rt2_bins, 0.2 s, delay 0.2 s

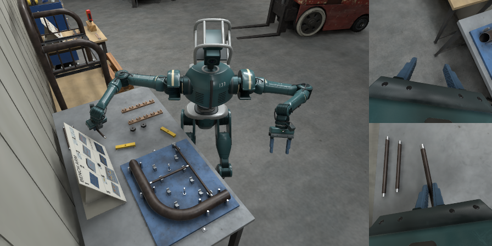R 181 -697 72, -36 -34 -87, -68 73 -1, 12. L 454 329 151, 55 -6 -83, -10 -100 1, 68. Base. Camera 1295 -142 1100, -75 -1 -67, 0 100 -1

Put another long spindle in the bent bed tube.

0 148 159 131 126 128 157 255 128 128 128 128 128 128 99 128 128 128
